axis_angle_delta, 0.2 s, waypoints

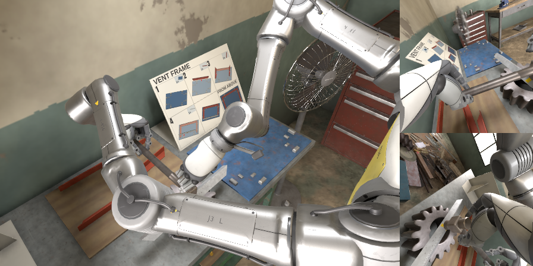R 494 166 198, 42 -3 -91, 7 100 0, 30, tips 13 19 134, 16 83 135, 7 47 80, -11 44 71. L 705 144 177, -26 2 -97, 7 100 0, 7, tips 16 -33 134, 17 -64 135, 7 -48 68, -11 -46 60. Base. Camera 177 543 834, 44 -58 -68, -79 -61 0

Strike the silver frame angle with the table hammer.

right position: 0.1 0.7 -0.1; gripper: 2.4; thumb: 0.1 0.3 0.0; index: 0.0 -0.5 0.0; middle: 0.0 0.0 0.0; ring: 0.0 0.0 -0.1
left position: 0.0 0.0 0.1; rotation: 0.94 0.27 0.23 0.2; gripper: 0.0; thumb: 0.4 -3.9 -1.9; index: 0.8 3.6 -2.1; middle: 0.0 0.0 0.0; ring: 0.0 0.0 0.0
base: 0.0 0.0 0.0
